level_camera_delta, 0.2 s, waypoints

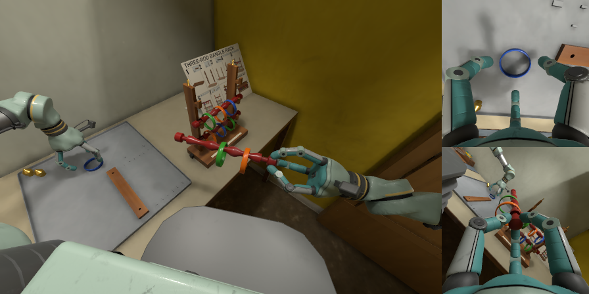R 127 304 223, -94 -6 33, 34 -25 91, 19, tips 0 -16 146, 15 8 146, -17 10 146. L -532 502 387, 1 100 0, 100 -1 -8, 85, tips 0 51 146, 44 -25 147, -44 -25 146. Base. Head 12 48. Camera 553, 0 75 67, 100 0 0

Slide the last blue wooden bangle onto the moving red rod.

R500500500500500500485t498521488i472485479m530482478 L500504500500500500491t500495500i496502500m505503500 B500500500 E499500
